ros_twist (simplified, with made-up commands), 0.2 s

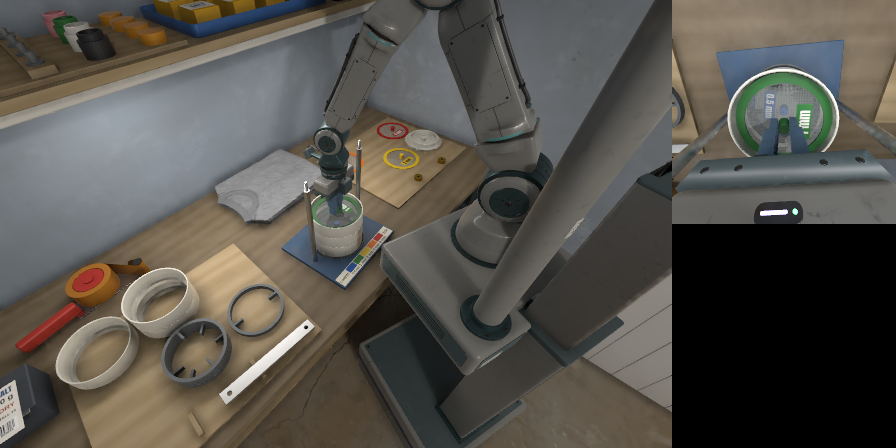R 366 234 142, -1 -1 -100, 42 -91 0, 15. Base. Camera -195 511 736, 62 -30 -73, -47 -88 -3

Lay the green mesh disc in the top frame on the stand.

twist: {linear: {x: 0.000, y: 0.002, z: -0.026}, angular: {x: 0.00, y: 0.00, z: 0.00}}
gripper: {position: 0.000}
cmd_vel: {linear: {x: 0.000, y: 0.000}, angular: {z: 0.00}}
